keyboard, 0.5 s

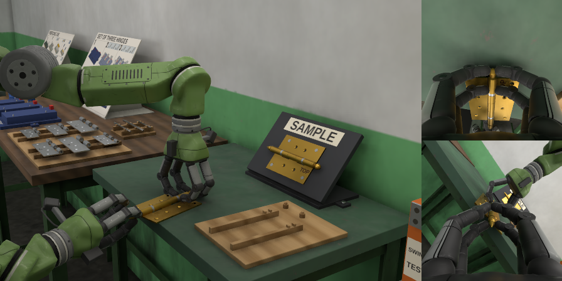R -159 399 884, 61 -4 79, 44 -82 -37, 0, tips 18 -7 146, 18 6 146, -18 12 146, -18 -12 146. L -54 415 987, -3 100 -3, 75 0 -67, 5, tips 18 11 130, 18 -10 130, -18 -11 130, -18 13 130. Base. Camera 415, 0 28 96, 100 0 0

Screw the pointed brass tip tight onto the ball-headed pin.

R> d12 r6 s9 i37 j42 L> x5
